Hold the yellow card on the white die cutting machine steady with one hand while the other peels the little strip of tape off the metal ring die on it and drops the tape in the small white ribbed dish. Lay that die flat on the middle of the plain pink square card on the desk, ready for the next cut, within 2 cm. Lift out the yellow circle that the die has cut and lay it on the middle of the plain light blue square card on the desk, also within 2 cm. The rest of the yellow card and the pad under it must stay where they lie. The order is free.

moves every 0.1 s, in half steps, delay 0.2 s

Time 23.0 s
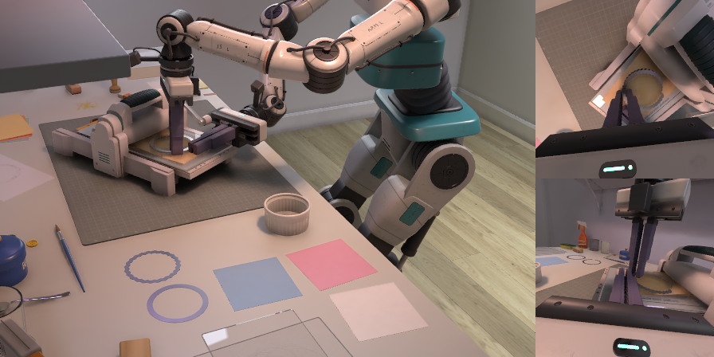C528 R458652575439501421421500561003e504616694 L449655575495600500471499596011e524601559

L518512490501498489500
R479556516 L518512490
hold
hold
R481556517 L515512487500500492500
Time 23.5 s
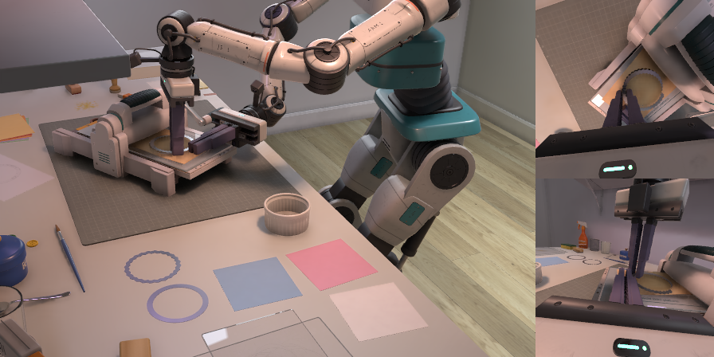C528 R458652575439501421421500561003e504616694 L450655576495600500469498595011e524601558

R482556519 L511510485499500493500
R483556520 L508510482497500494500
R485556522 L504508480497500497500
R486556523 L502508479496500498500
L500506476496500498500
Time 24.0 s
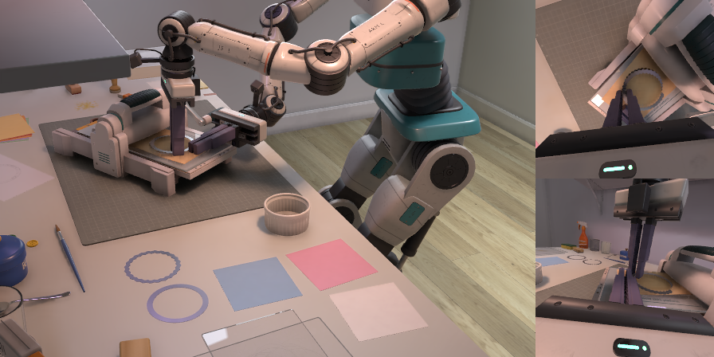C528 R458652575439501421421500561003e503616694 L450655576495600501469498595011e525601558

R487556525 L496506474496500501500
R490556525 L494506473
hold
L494506473493498501500
hold
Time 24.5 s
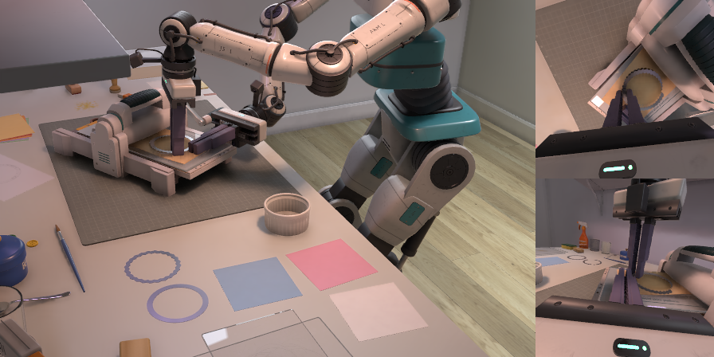C528 R458652575439501421421500561003e504616694 L450655575494600502470496595011e525601557

hold
R489556526 L496506471
R489558526 L497506470
L499504469
R487560528 L500504467
L502506466
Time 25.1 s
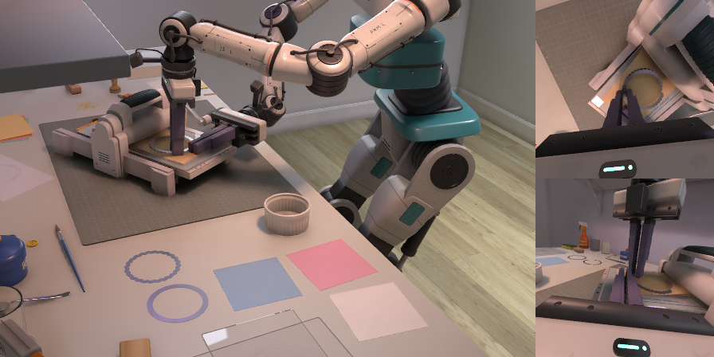C528 R458652575439501420420500561003e503616694 L449655575493600502470496595011e526602557

L503506465
R486562529
hold
L505506466
hold
hold
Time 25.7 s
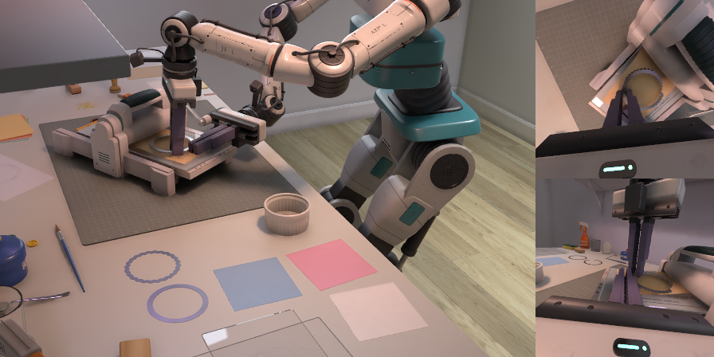C528 R458652574440501420420500560003e503616694 L449655575492600502470495595011e526602556

L503506465
R486562532 L505506463
L505506461
R485562535 L505506458
L506506456
R484564536 L505506458
hold
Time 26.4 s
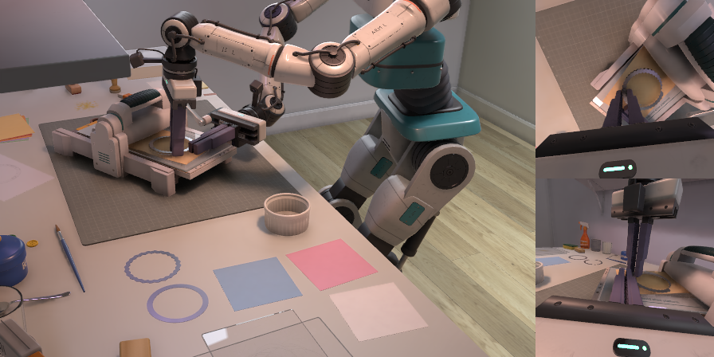C528 R458652575440501420420500560003e503616694 L450655574492600503470494595012e527602556

hold
R485564535 L502506458
R487564533 L499506460489500497500
R488564532 L496506460489502497500
R490564531 L494506460
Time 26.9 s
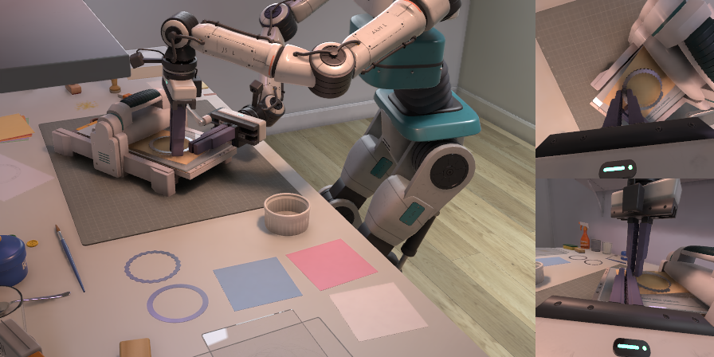C528 R458652575440501420420500560003e503616694 L449655574492600503470495595011e526602556

R491564529 L491506463490502498500
R493564528 L488506463
R494564527 L486506464490502501500
R496564525 L485504465
hold
